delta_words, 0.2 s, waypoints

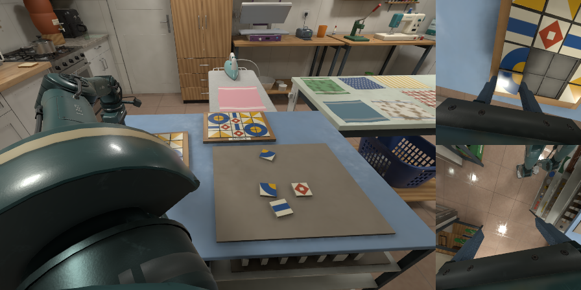R 437 168 -239, 0 100 0, -58 0 82, 110. L -375 459 642, -1 100 -1, 14 -1 -99, 48. Base. Head 55 38. Camera 1409, 0 61 79, 100 0 0

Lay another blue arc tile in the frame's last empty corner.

R right 0 L left 1 down 7 away 1 close 9 B500500500 E500500
